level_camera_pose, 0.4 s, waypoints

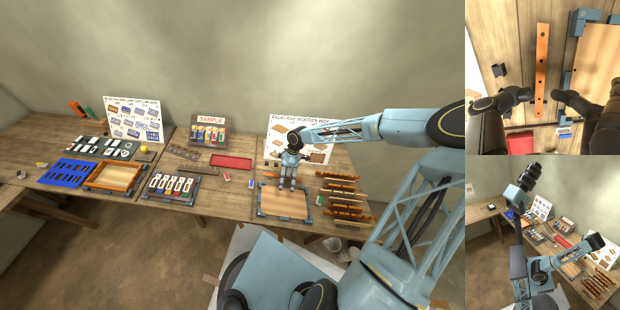R 311 802 490, -2 99 -13, -17 -13 -98, 28, tips 0 -27 158, 30 124 157, 0 25 160, -30 125 157. Base. Head 35 52. Camera 864, 0 79 61, 100 0 0
R578701372498599487483487402028t500500500i500500500m500500500r500500500 B500500500 E500500

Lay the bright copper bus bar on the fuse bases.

R578712372498599487482487402028t500501500i500500501 E499500
